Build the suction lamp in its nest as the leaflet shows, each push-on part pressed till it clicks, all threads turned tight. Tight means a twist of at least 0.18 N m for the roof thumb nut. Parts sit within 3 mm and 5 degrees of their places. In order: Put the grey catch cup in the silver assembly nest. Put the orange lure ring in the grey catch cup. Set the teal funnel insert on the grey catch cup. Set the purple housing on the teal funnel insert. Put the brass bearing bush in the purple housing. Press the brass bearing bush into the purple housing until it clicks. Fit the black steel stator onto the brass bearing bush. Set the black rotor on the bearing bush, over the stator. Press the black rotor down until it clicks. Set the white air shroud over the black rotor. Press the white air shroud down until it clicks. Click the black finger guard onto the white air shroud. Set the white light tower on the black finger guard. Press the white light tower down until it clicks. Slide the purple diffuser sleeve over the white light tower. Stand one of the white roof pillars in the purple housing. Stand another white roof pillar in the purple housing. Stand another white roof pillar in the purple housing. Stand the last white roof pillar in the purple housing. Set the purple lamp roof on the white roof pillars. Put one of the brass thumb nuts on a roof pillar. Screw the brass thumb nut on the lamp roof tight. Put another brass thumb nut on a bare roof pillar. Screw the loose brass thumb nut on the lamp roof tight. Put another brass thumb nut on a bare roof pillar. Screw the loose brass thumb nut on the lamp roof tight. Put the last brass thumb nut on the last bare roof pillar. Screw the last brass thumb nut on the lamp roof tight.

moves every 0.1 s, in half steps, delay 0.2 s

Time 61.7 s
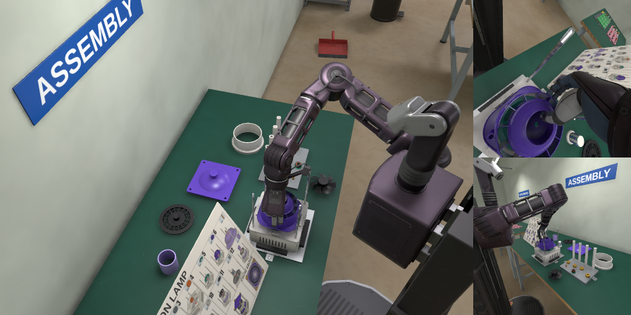C548 R519746408507597525480526405031t512517605i520561605m505560605r491536547l482535543e559670465

hold
R500506500
R501516503500502500500
R502520501
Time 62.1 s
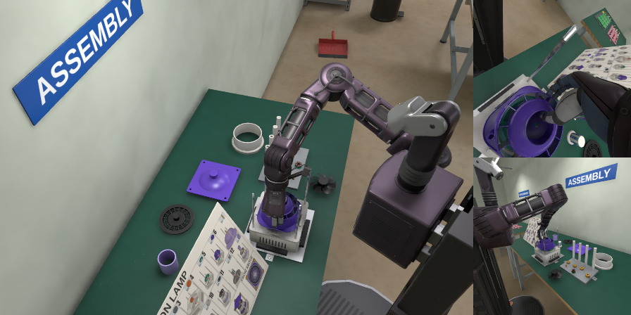C548 R519746408506597525480526405031t512517605i520561605m505560605r491536547l482535543e559670465

R501520498
R501512498
hold
hold
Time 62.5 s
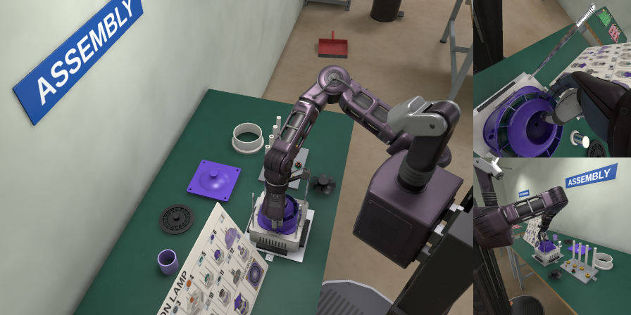C548 R519750409507597525479526406031t512517605i520560605m505560605r491536547l482535543e558673465

Rt500514497i499493499m500494499
Rt500505500i500497500m500498500
Rt500499500i500501500m500501500
Rt500497500i500503500m500503500
Rt500495500i500505500m500505500
Rt501494500i500508500m500508500r500499503l500500502
R499498497t501494500i500505500m500506500l500499502
Rt501498500m500503500r500498506l501498505
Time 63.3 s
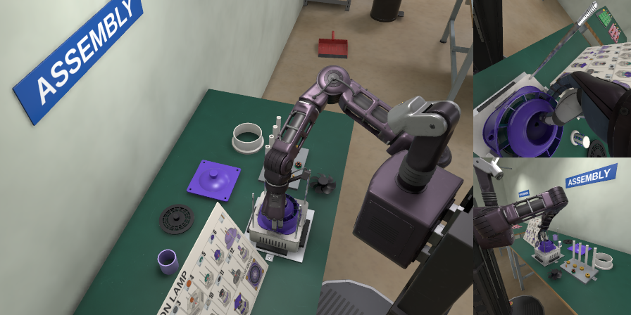C548 R519750409507597525479526406038t512513605i520564606m505563605r491536547l482535543e558673465

R501496498l500499503
R501484498t500501500r500500503
R501466498t500507500i500494500m500494500r500500503l500500503
R501448498t500511500i500488500m500488500e513470500
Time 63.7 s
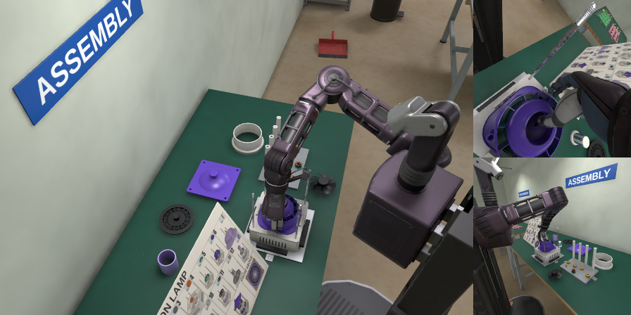C548 R519750409507597525479526406047t513509605i520569606m505569605r491534552l482533547e558673465

R503438504t500512500i500488500m500488500e521464504
R511446530497502501500t500505500m500494500l501500501e540478527
R520462562493500501500t500505500m500497500e561498551
R527482588490500502500t500504499i500497499m500497499
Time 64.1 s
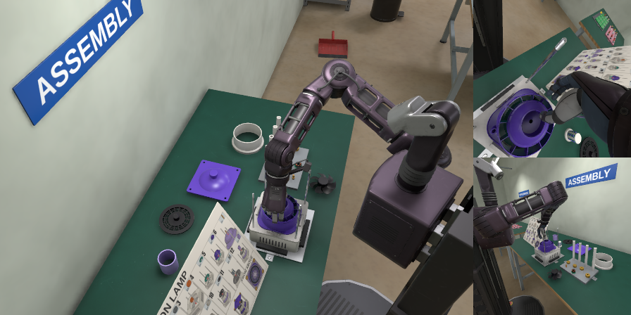C548 R519740409506597525479526406028t513518605i520558606m505559606r491534555l482533550e561667466

R534500598487500503500t500502500i500500499m500499500
R534506600487500503500t500501500
R533508599489500504500i500501500e586538548
R532508601489500504500e584534538
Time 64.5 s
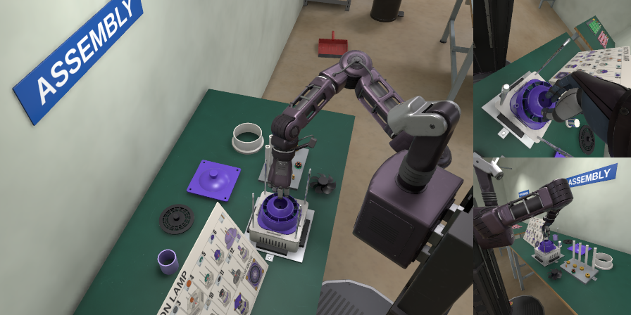C548 R525735426504598518479518404019t513523604i520554605m505555605r491534555l482533550e577671479

R534510598488500501500e577536530
R533520595488500501500e567540523
R529536593490500502500e554542516
R526558578492500503500e539544511
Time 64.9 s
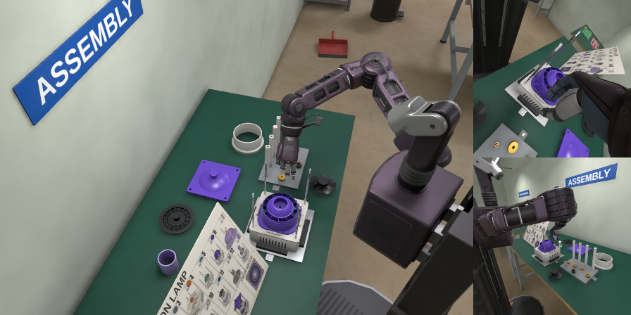C548 R532737448502600508478508403020t513523605i520555605m505555605r491534555l482533550e595679487

R519576559495500502500
R512590538497500501500
R506592519
R502574505
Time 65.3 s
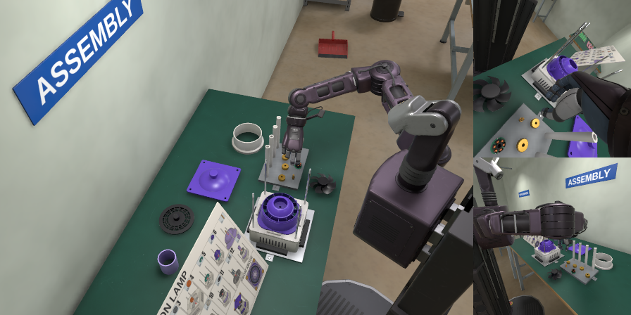C548 R538749465500600501478501402020t513523605i520555605m505555605r491534555l482533550e604689490

R498546499e492520498
R499522497e494506499
hold
hold
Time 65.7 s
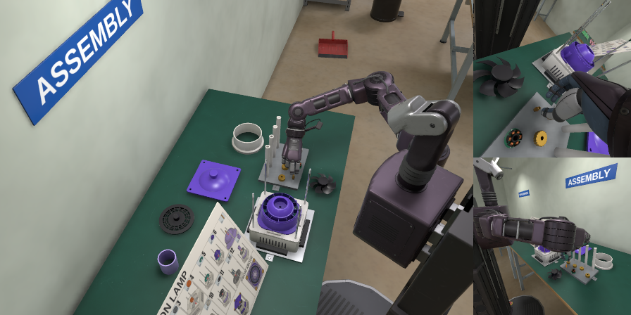C548 R539765468500600500478500402020t513523605i520555605m505555605r491534555l482533550e603698490

hold
R499508497
R499520497
R498528499
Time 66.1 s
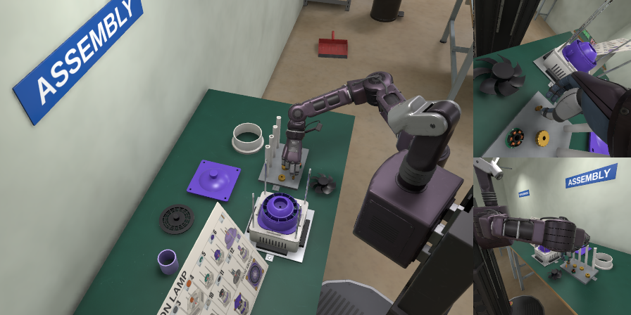C548 R539766468500600500478500402020t513523605i520555605m505555605r491534555l482533550e603698490

R498530499
R499526497
R499520497
R499512497
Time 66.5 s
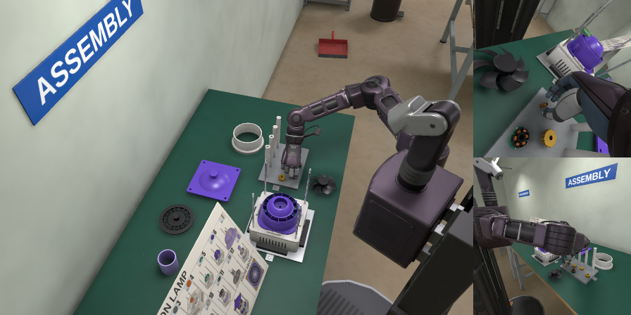C548 R539772468500600500478500402020t513523605i520555605m505555605r491534555l482533550e601702489

hold
hold
Rt500506500i500496501m500495500
hold
Rt500506500i500495500m500494500
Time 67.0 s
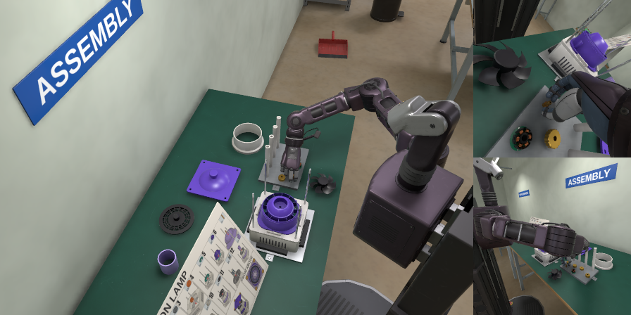C548 R539775468500600500478500402020t513523605i520555605m505555605r491534555l482533550e601703489

Rt500504499m500498499
Rt500504499i500497499m500498499r500500499l500500499
Rm500498499
Ri500498500
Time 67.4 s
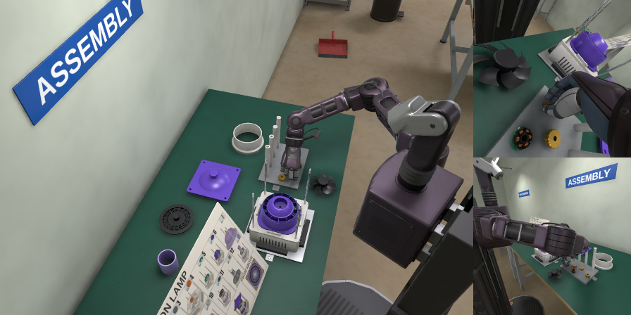C548 R539775468500600500478500402008t513530605i520550606m505549605r491534555l482533550e601703489

Rt500503500i500496500m500496500r500500501l500500501
Ri500495500m500497501
Rt500502501i500495500m500496501
Rt499500500i499499500
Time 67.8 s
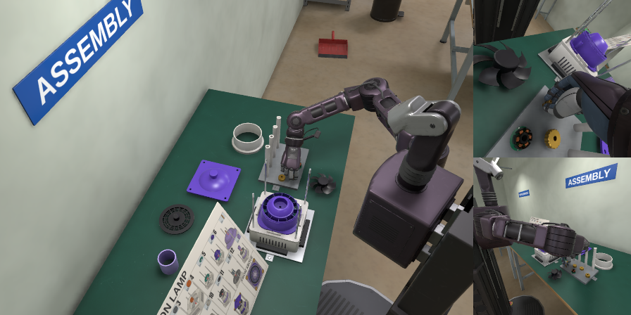C548 R539775468500600500478500402003t513532604i520548605m505547605r491534555l482533549e601703489

Rt500503499i499499499m500500499r500500499l500500499
Rr500500498l500500498
Rt501506498i500496499m500498499
Rt500505499r500500498
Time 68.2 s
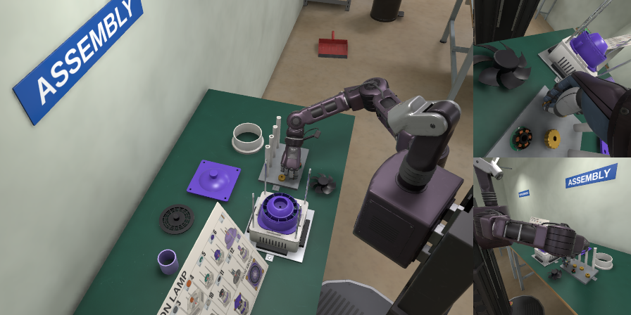C548 R539775468500600500478500402000t513532605i520546606m505545606r491534556l482533550e601703489

hold
hold
hold
R501496498
